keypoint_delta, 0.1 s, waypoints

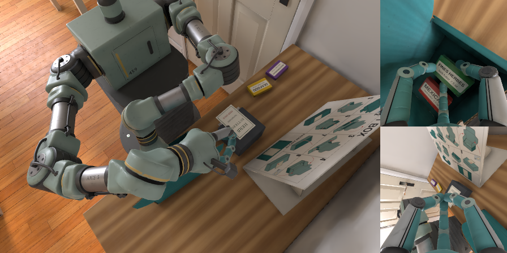R 57 521 212, 68 55 48, -45 83 -32, 0, tips 0 -7 146, 6 5 147, -7 5 146. L -140 767 190, 19 86 -48, -98 13 -17, 49, tips 0 36 147, 22 -13 144, -31 -19 147. Base. Camera 804, -7 90 43, 100 7 0

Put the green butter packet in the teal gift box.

R500500500t500504499i496498498m504498498 L500502498493504501509500504t500505499i504497500m496498499 B500500500
